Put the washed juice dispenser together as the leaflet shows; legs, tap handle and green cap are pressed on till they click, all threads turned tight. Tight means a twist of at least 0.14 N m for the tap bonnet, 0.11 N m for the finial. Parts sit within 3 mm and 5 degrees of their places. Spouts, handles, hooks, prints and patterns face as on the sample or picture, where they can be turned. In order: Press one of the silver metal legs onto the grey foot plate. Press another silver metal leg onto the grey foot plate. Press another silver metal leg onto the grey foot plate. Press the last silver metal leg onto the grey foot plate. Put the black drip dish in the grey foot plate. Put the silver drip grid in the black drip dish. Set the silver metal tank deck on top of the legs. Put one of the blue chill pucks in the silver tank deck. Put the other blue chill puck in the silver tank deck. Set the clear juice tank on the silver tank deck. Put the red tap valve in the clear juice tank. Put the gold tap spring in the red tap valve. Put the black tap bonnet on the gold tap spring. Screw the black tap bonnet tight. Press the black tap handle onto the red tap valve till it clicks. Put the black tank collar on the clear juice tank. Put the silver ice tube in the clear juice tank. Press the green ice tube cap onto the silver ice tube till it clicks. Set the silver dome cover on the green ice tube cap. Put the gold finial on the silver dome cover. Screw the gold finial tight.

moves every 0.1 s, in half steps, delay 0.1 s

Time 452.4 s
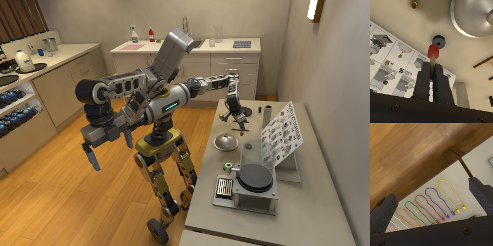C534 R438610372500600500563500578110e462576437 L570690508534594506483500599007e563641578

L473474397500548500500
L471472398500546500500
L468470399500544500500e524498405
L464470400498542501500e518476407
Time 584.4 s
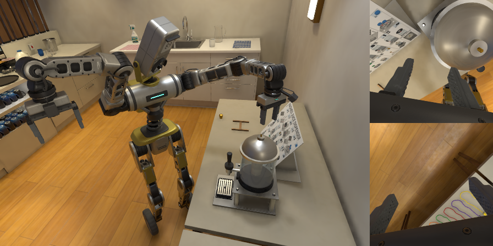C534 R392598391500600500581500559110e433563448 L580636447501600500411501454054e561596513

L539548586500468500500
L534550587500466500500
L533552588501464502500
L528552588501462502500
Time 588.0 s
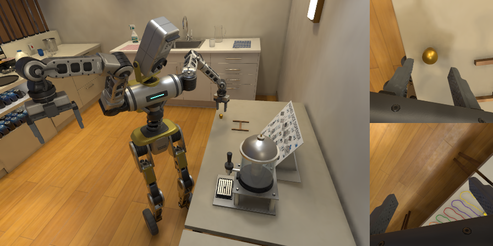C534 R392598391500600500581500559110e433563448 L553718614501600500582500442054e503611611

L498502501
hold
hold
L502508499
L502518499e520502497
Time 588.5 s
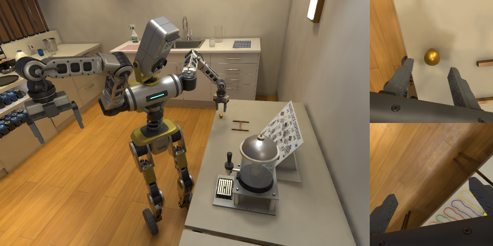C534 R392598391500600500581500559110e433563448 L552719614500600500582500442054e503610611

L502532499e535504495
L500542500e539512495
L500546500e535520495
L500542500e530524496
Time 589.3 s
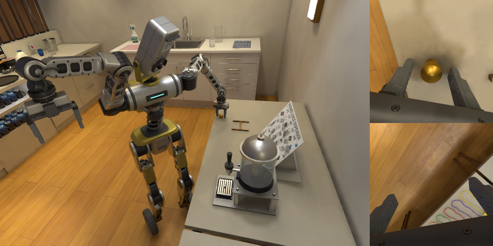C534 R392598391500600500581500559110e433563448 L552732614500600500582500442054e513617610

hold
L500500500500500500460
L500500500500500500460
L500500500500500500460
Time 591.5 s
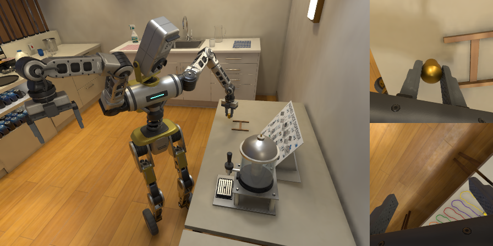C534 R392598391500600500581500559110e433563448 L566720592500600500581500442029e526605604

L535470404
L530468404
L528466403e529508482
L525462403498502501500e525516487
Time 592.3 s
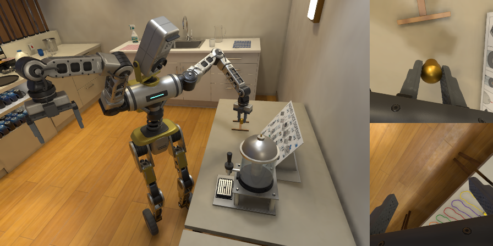C534 R392598391500600500581500559110e433563448 L578704549500600500580500440029e541607595

L511452407499502498500
L506450407
L505448408498502501500
L502446407
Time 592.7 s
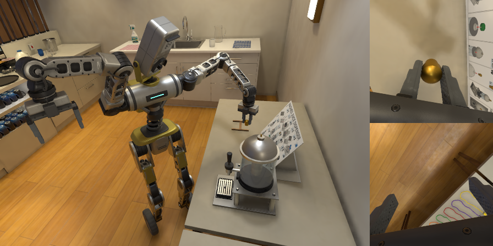C534 R392598391500600500581500559110e433563448 L581693528501600500580500439029e549612588

L500444408500502500500
L499444409
L497444410
L495442412500502500500
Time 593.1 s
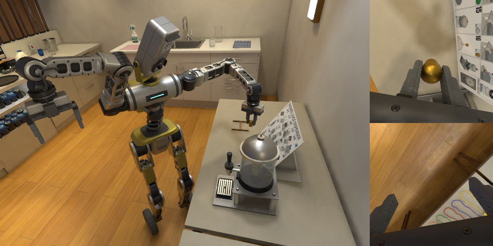C534 R392598391500600500581500559110e433563448 L581681508500600500579500438029e558618576

L493440413
L489440413
L487440414500502500500e526506412
L486438415e520492410
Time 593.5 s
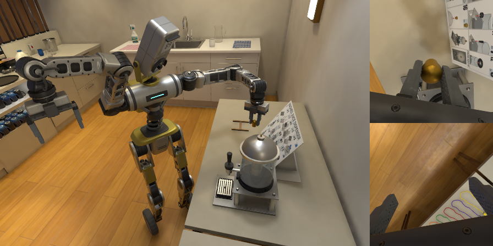C534 R392598391500600500581500559110e433563448 L579668489500600500578500438029e566624559

L484436416e513490410
L481438415e507488404
Re502500499 L481438415500502500500e500470408
L479438416e492446418
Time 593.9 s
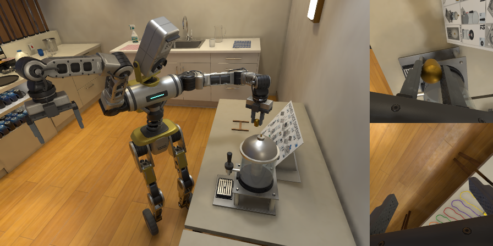C534 R392598391500600500581500559110e433563448 L575654470500600501578501437029e569622538

L478438418e485436425
L475438417e476432423
L473440418497502499500e469428425
L474446420e461434428
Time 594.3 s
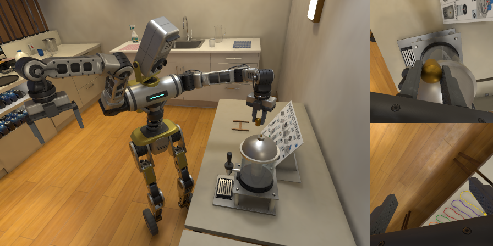C534 R392598391500600500581500559110e433563447 L571640452500600501577501436029e566609519

L477454425e456450424
L481468434
L486484446
L494496464
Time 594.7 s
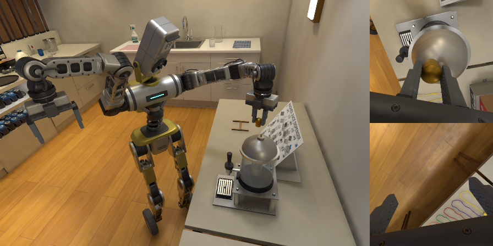C534 R392598391500600500581500559110e433563447 L565630435500600500577500436029e557598503

L498504478
hold
L501502497
hold
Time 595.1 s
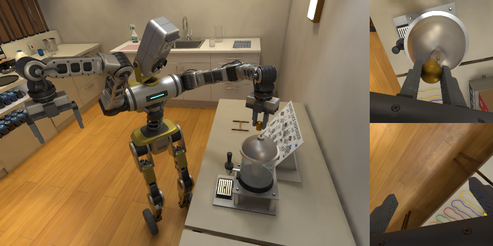C534 R392598391500600500581500559110e433563447 L564630430500600500577500436029e553597498

hold
L505502497
L510506496
L513516494
L512522493
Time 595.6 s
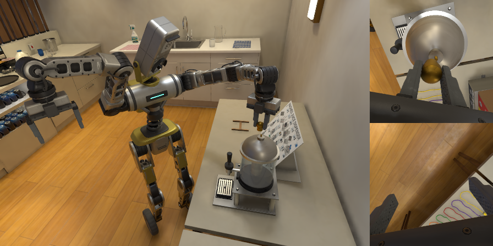C534 R392598391500600500581500559110e433563447 L565631429500600500577500436029e553597497

L507522496
L502518499
L501514502
L501510502
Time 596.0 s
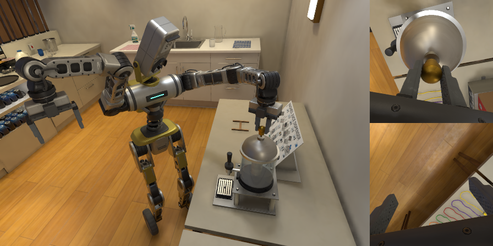C534 R392598391500600500581500559110e433563447 L567635428500600500577500436029e553600496

L500506500
hold
hold
hold
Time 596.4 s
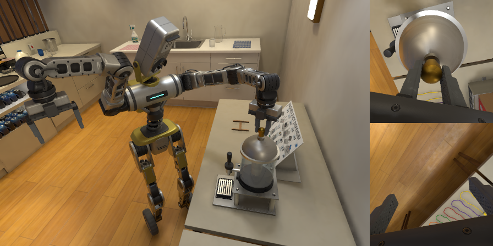C534 R392598391500600500581500559110e433563447 L567637428500600500577500436029e554600497

L500502500
L500506500500504500500
L500504500500526500500
L500502500500552500500
L501502502500580500500
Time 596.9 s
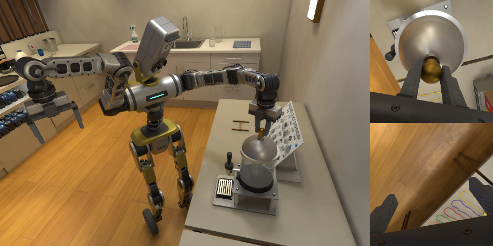C534 R392598391500600500581500559110e433563447 L567637428500600500567500426029e554601497

L501502502500600500500
L500502500500606500500
L500502500500608500500
L500502500500610500500
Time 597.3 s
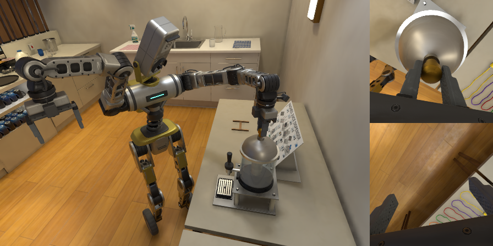C534 R392598391500600500581500559110e433563447 L567638428500600500500500400029e554601497

L500502500500610500500
L500502500500610500500
L500502500500610500500
L500502500500610500500
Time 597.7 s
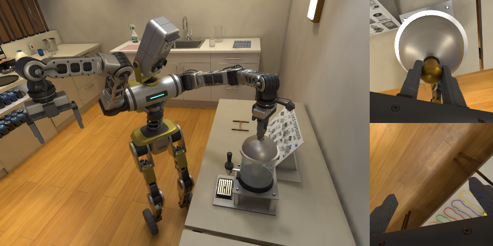C534 R392598391500600500581500559110e433563447 L567638428500600500426500433029e554602496

L500502500500610500500
L500502500500610500500
L500502500500610500500
L500502500500610500500
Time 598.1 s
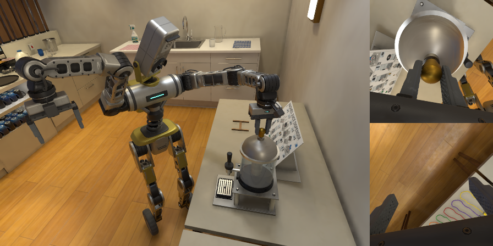C534 R392598391500600500581500559110e433563447 L567638428500600500400500510029e554602496

L500502500500610500500
L500502500500610500500
L500502500500610500500
L500502500500610500500
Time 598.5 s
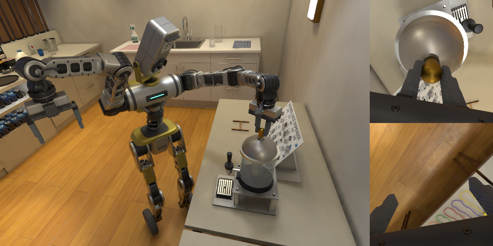C534 R392598391500600500581500559110e433563447 L567638428500600500440500580029e554603496

L500502500500610500500
L500502500500610500500
L500502500500608500500
L500502500500608500500
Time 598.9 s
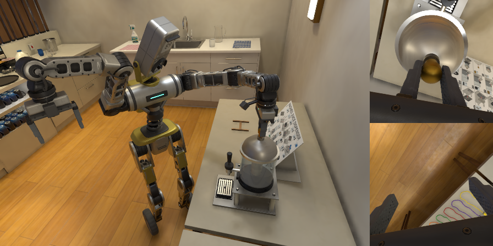C534 R392598391500600500581500559110e433563447 L567638428500600500519500598029e554603496

L500502500500606500500
L500502500500590500500
L500502500500568500500
L500502500500536500500
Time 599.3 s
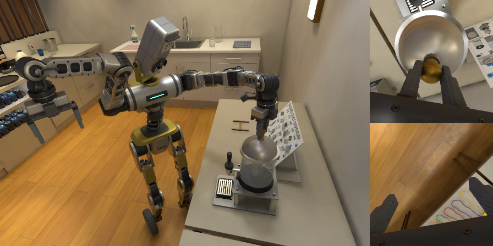C534 R392598391500600500581500559110e433563447 L567638428500600500579500561029e554604496

L500502500500512500500
hold
hold
L500502500500498500514
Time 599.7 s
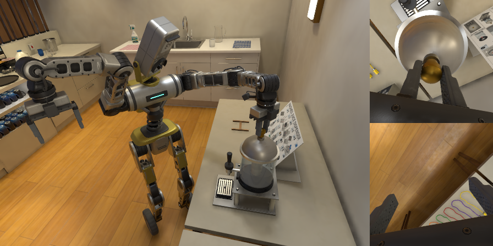C534 R392598391500600500581500559110e433563447 L567638428500600500585500552029e554604496

hold
hold
hold
L500498500500496500500
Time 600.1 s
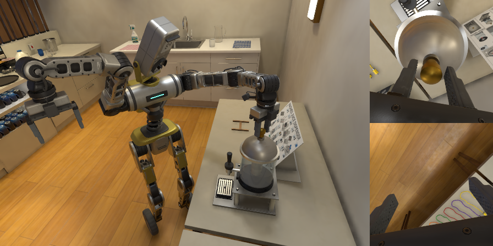C534 R392598391500600500581500559110e433563447 L567638428500600500585500553043e554604496

L500500500500476500500
L500500500500454500500
L500500500500428500500
L500500500500408500500
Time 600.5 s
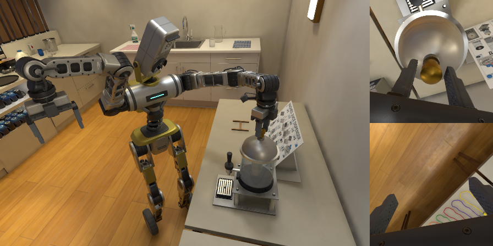C534 R392598391500600500581500559110e433563447 L567638428500600500569500572043e554604496

L500500500500402500500
L500500500500400500500
L500500500500400500500e499492503
L500500500500400500500
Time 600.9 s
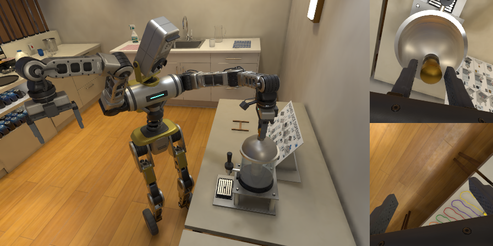C534 R392598391500600500581500559110e433563447 L567638428500600500502500600043e554604496

L500500500500398500500
L500502500500398500500
L500502500500400500500
L500500500500400500500
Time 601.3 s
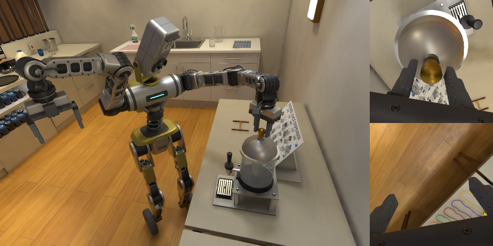C534 R392598391500600500581500559110e433563447 L567638428500600500432500573043e554603496

L500500500499400498500
L500500500499400498500
L503500501500400500500
L502500499500400500500
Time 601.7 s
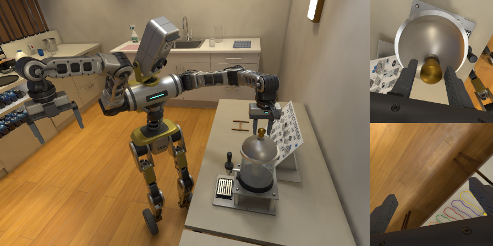C534 R392598391500600500581500559110e433563447 L567638428500600500400500506043e554603497

L500500500500400500500
L498500501500400500500
L500500500500398500500
L500500500500398500500
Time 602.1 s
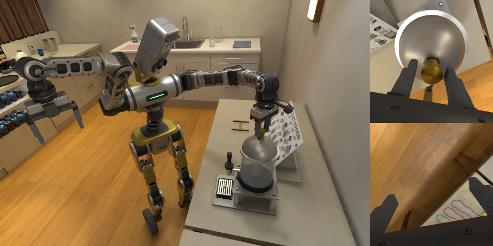C534 R392598391500600500581500559110e433563447 L567638428500600500423500436043e554602496

L500500500500400500500
L500500500500400500500
L500500500500400500500
L500500500500400500500
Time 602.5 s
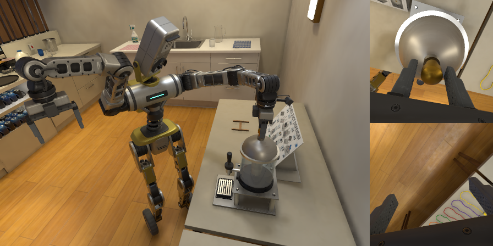C534 R392598391500600500581500559110e433563447 L567638428500600500489500401043e554602496

L500500500500400500500
L500500500500400500500
L500500500500400500500
L500500500500402500500e498490501
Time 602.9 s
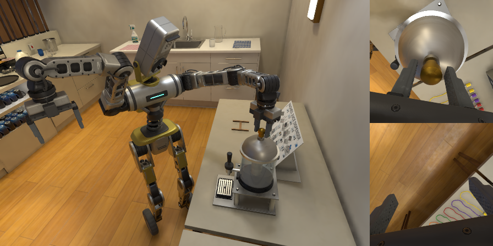C534 R392598391500600500581500559110e433563447 L567638428500600500561500420043e554602497

L500500500500418500500
L500498500500440500460
L500500500500466500460
L500500500500488500462
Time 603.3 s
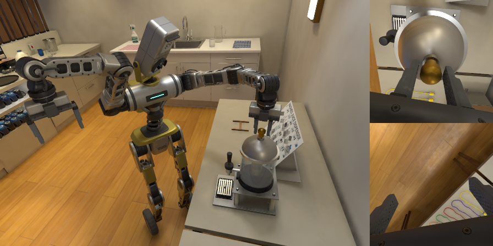C534 R392598391500600500581500559110e433563447 L567638428500600500593500464029e554601497

hold
L500500500500506500500
L500500500500526500500
L500500500500550500500
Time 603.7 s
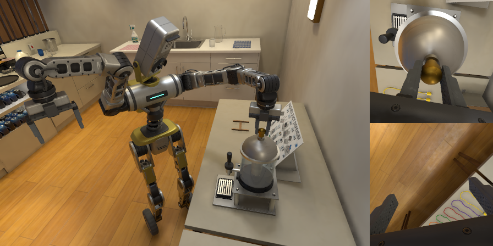C534 R392598391500600500581500559110e433563447 L567638428500600500593500462029e554601497

L500500500500578500500
L500500500500598500500
L498500501500606500500
L498502501500608500500
